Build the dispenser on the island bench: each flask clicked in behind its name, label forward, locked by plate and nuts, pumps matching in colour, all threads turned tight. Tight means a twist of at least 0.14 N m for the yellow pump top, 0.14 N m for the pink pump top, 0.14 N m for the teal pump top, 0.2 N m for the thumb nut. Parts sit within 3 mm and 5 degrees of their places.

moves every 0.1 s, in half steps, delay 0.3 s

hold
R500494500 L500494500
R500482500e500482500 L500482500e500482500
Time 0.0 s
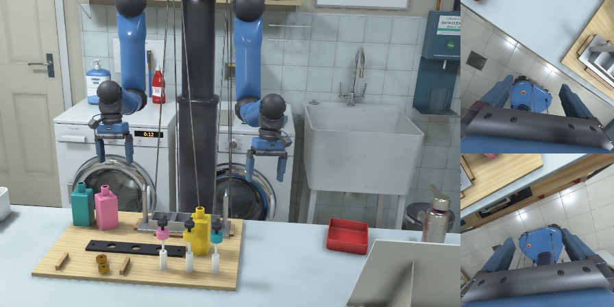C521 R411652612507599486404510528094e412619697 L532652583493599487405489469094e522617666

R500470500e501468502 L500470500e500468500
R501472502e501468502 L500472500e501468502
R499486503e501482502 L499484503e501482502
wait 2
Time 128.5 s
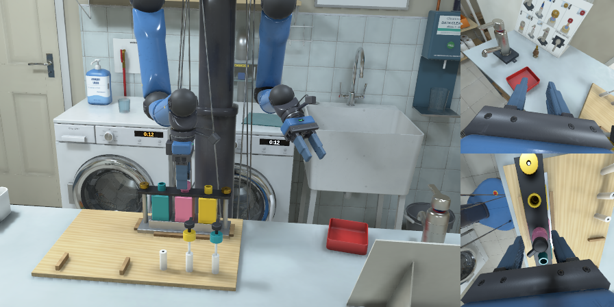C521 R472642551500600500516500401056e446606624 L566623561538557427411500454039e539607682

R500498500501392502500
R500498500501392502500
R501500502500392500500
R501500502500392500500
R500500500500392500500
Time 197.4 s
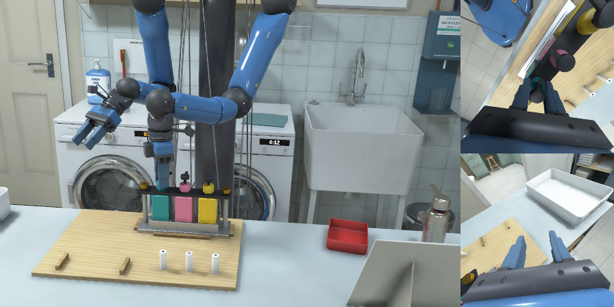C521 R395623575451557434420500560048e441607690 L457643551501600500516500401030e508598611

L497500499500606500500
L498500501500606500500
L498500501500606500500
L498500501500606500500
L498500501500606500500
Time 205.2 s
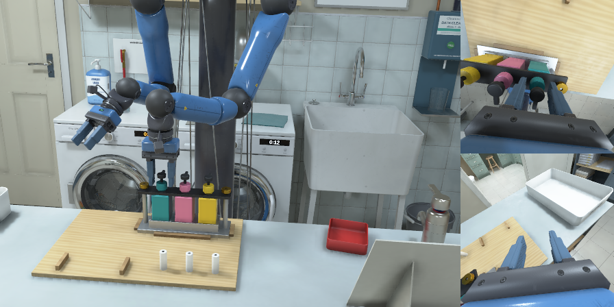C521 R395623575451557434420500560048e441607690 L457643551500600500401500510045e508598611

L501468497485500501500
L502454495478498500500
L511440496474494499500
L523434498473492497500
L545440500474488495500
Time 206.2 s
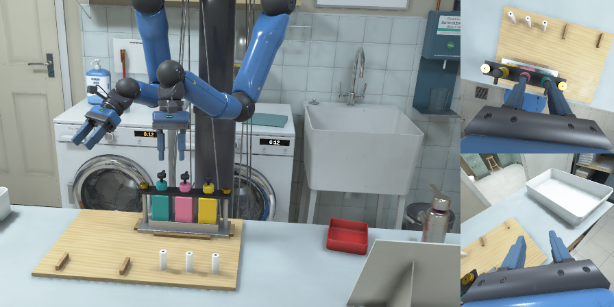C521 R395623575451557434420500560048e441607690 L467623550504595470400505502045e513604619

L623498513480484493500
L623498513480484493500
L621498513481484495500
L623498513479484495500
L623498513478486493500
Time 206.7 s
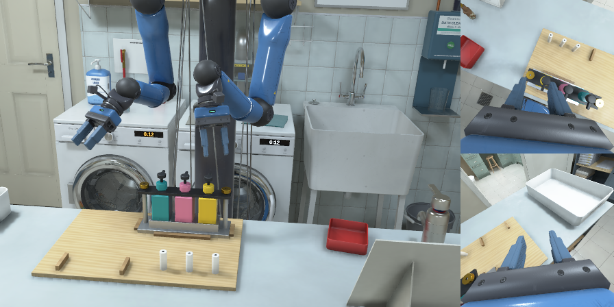C521 R395623575451557434420500560048e441607690 L498620553515587454402509484045e531611635

L621498513478486493500
L621498513477486496500
L619498514478486498500
L613502514477486496500
L603508512477488496500
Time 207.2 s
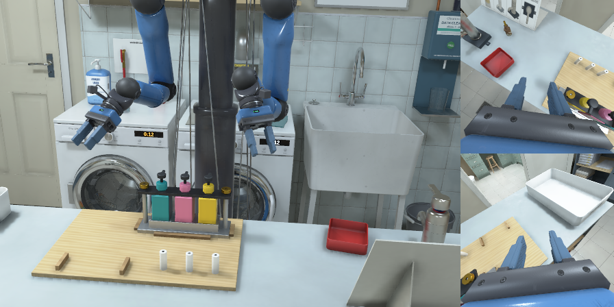C521 R395623575451557434420500560048e441607690 L532620557526576440405508469045e545612657

L583512509480490497500
L560516507482490498500
L536516503489494498500
L518516502494496500500
hold
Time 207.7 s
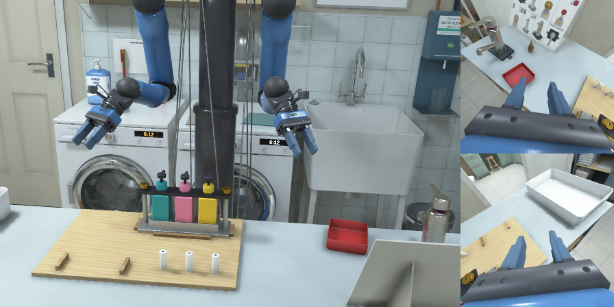C521 R395623575451557434420500560048e441607690 L561620560535562430410503457045e542608678

hold
hold
hold
hold
hold
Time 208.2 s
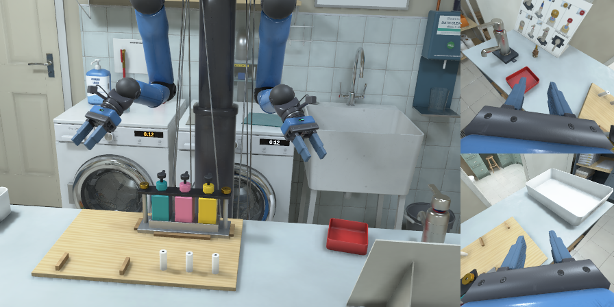C521 R395623575451557434420500560048e441607690 L566623561538558427411500454045e539607681

hold
hold
hold
hold
hold
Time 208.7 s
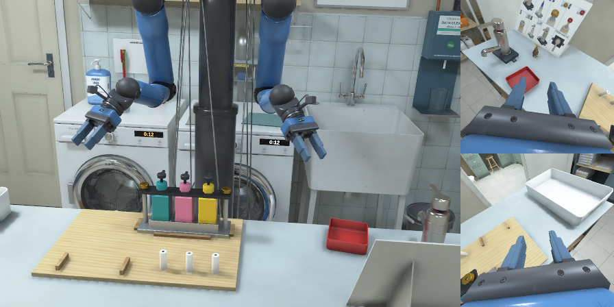C521 R395623575451557434420500560048e441607690 L566623561538558427411500454045e539607681

hold
hold
hold
hold
hold
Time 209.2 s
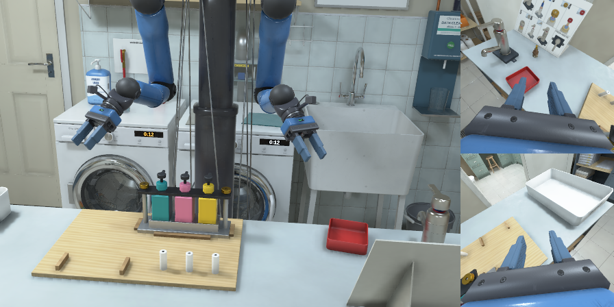C521 R395623575451557434420500560048e441607690 L566623561538558427411500454045e539607681

done
